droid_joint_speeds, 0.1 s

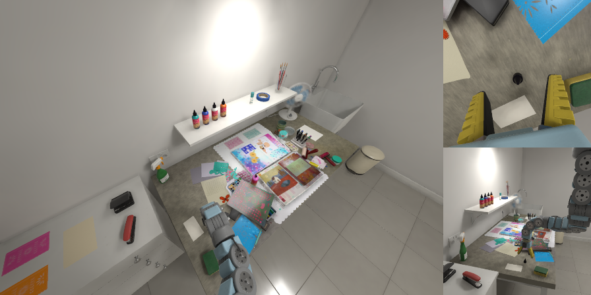R joints -77 -1 28 24 57 -30 -87, 370 303 64, 0 0 -100, -21 -98 0, 92. Torso joints 478. Base. Camera 267 64 1026, 40 54 -74, 81 -59 0

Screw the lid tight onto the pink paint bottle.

[-0.08, -0.01, -0.03, -0.03, -0.05, 0.03, -0.06, 0.00, 0.000, 0.000, 0.000, 0.00]
